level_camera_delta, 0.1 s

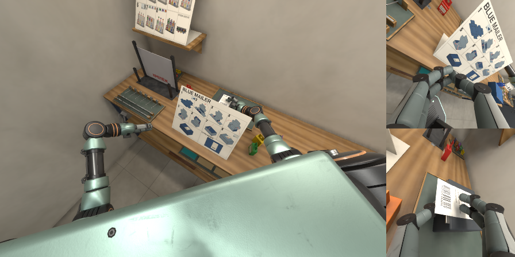R 234 678 602, -49 47 73, 40 -63 67, 32, tips 0 -24 145, 12 24 146, -12 25 146. L -231 579 357, 67 58 46, 72 -66 -23, 0, tips 0 5 145, 12 -3 146, -12 -3 146. Base. Camera 770, 0 86 51, 100 0 0

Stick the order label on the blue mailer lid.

R498498498500500500493t500503500i500497500m500497500 L500500500t500498499i500501499m500502499 B500500500
